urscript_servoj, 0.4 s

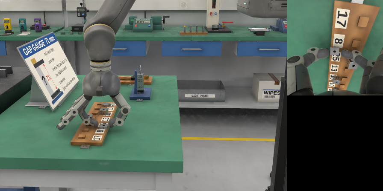R joints -32 72 -6 74 -1 40 10, 617 299 870, 0 0 -100, 100 4 0, 30, tips 0 -28 158, 30 125 157, 0 25 160, -30 125 157. Torso joints 979. Base. Camera 441 1365 1298, 5 -95 -30, -100 -5 -1
servoj([-0.5543, 1.2500, -0.0964, 1.3000, -0.0167, 0.6977, 0.1670])
rq_move(205)
set_thumb([0.000, -0.028, 0.158])
set_index([0.030, 0.125, 0.157])
set_middle([0.000, 0.025, 0.160])
set_ring([-0.030, 0.125, 0.157])
set_torso([0.979])
set_base([0.000, 0.000, 0.0000])

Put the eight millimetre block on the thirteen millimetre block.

servoj([-0.5535, 1.2501, -0.0958, 1.3014, -0.0157, 0.6934, 0.1673])
rq_move(216)
set_thumb([0.000, -0.024, 0.157])
set_index([0.030, 0.124, 0.157])
set_middle([0.000, 0.020, 0.160])
set_base([0.000, 0.000, -0.0003])
